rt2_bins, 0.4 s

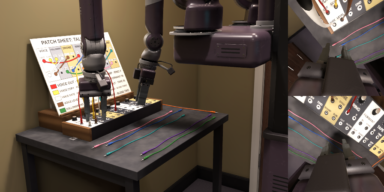R 396 -10 98, 18 16 -97, 70 -71 2, 40. L 397 226 100, 11 -7 -99, -66 -75 -2, 40. Base. Camera -342 953 409, 58 -78 -24, -80 -59 -3

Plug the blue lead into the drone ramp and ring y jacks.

0 125 88 126 96 155 164 147 123 126 126 155 151 91 147 128 128 128
